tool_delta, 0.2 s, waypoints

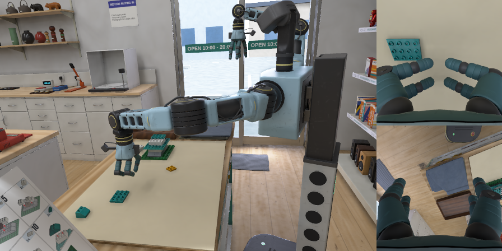R 264 92 1425, 0 100 0, -53 0 -85, 112, tips 19 -66 131, 19 66 131, -19 66 131, -19 -66 131. L -243 461 845, 0 100 1, 15 -1 99, 16, tips 19 16 109, 19 -16 109, -19 -16 109, -19 16 109. Base. Camera 518, -2 31 95, 100 6 0

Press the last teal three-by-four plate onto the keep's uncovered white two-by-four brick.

R500500500 L504444513501500499501t500500500i500500500m500500500r500500500
